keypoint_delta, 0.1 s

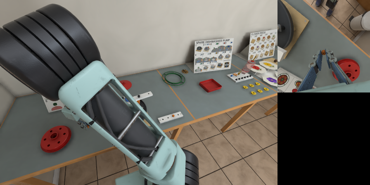R -288 594 337, 0 100 0, -31 0 -95, 15. Base. Camera 727, 0 71 70, 100 0 0

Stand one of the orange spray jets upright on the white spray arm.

R521465529495500487509500513 B500500500
